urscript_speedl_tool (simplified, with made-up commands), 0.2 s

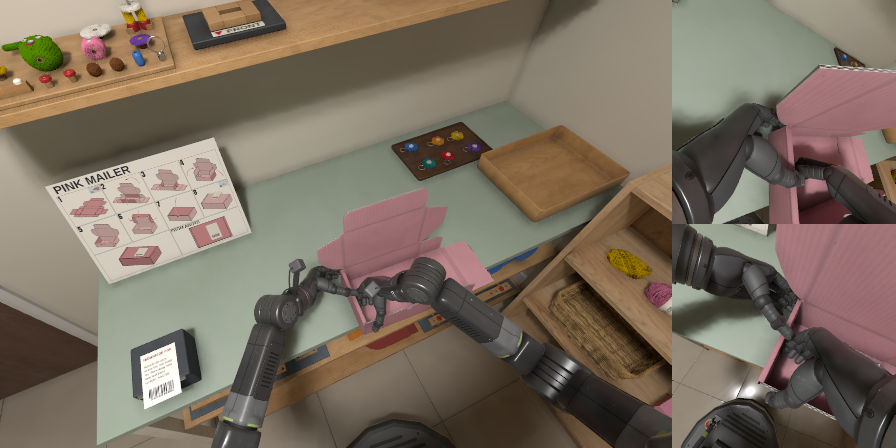R 45 775 299, -25 89 -39, -38 28 88, 66, tips 16 3 124, 20 84 126, 4 85 126, -13 80 122, -27 82 109. L -8 757 378, 90 42 15, 34 -43 -84, 85, tips 16 4 124, 21 -86 125, 4 -106 126, -12 -110 121, -27 -88 109. Base. Camera 1640, -4 80 60, 100 4 0

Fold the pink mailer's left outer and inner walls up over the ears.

right: speedl(in_tool([-0.073, -0.045, -0.051, 0.00, 0.00, 0.00]), a=5)
right: rq_move(190)
right: set_thumb([0.006, 0.142, -0.029])
right: set_index([-0.003, -0.079, -0.010])
right: set_middle([0.005, -0.041, -0.010])
right: set_ring([0.000, 0.000, 0.000])
right: set_little([0.000, 0.000, 0.000])
left: speedl(in_tool([-0.001, -0.001, -0.002, 0.00, 0.00, 0.00]), a=5)
left: rq_move(41)
left: set_thumb([0.000, 0.000, 0.000])
left: set_index([0.000, 0.000, 0.000])
left: set_middle([0.000, 0.000, 0.000])
left: set_ring([0.000, 0.000, 0.000])
left: set_little([0.000, 0.000, 0.000])
set_base([0.000, 0.000, 0.00])
